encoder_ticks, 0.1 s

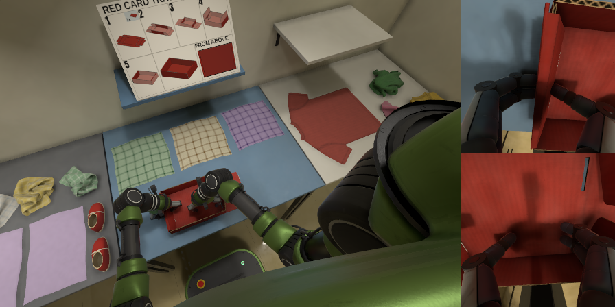R joints -19 -8 92 39 -71 103, 389 -45 18, 0 0 -100, -5 -100 0, 70, tips 0 -44 144, 12 43 145, -12 43 146. L joints -6 -2 85 40 -82 87, 432 117 10, 0 1 -100, -5 -100 -1, 16, tips 0 25 127, 12 -8 130, -12 -8 130. Torso joints 750. Base. Camera 92 -27 939, 46 -21 -86, -41 -91 0
1829,1959,3093,2488,1237,3224,70,0,-44,144,12,43,145,-12,43,146,1984,2021,3015,2503,1111,3042,16,0,25,127,12,-8,130,-12,-8,130,750,0,0,2048

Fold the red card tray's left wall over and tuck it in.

1833,1959,3078,2496,1246,3209,73,0,-46,144,12,45,145,-12,43,147,1992,2022,3013,2516,1106,3033,1,0,11,121,12,4,122,-12,5,121,749,0,0,2048
